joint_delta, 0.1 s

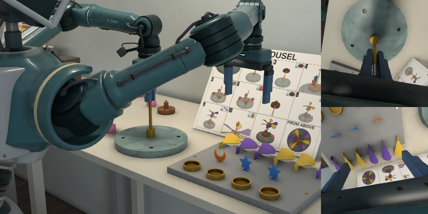R joints 130 45 -122 81 -63 93 -151, 505 -308 178, 0 0 -100, 0 100 0, 110. L joints 117 10 -102 89 -63 84 2, 422 -21 129, 0 0 -100, 96 29 0, 10. Torso joints 264. Base. Camera -432 -1010 496, 64 71 -29, 74 -67 -1

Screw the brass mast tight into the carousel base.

R500500500499500500500500 L483504519499481514366490 B500500500
